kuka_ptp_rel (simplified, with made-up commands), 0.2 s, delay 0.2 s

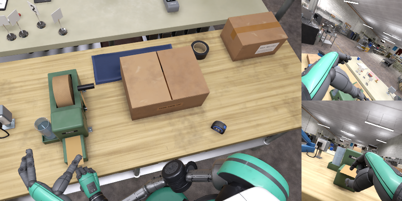R joints 40 -14 -86 49 -47 -85 125, 530 115 90, 78 -6 -62, 55 -40 73, 15, tips 15 25 124, 16 68 125, 6 44 74, -10 40 66, -22 39 60. L joints 48 24 -11 137 23 -92 95, 464 121 586, 63 -72 -29, -77 -61 -18, 96, tips 15 12 123, 21 -106 124, 4 -106 125, -13 -107 122, -28 -104 102. Torso joints 423. Camera 219 106 1202, 24 -39 -89, -77 -64 7

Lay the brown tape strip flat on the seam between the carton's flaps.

R: PTP_REL {A1 0.82, A2 -0.01, A3 0.57, A4 -2.26, A5 0.10, A6 2.09, A7 1.06}
R: GRIP(15.3)
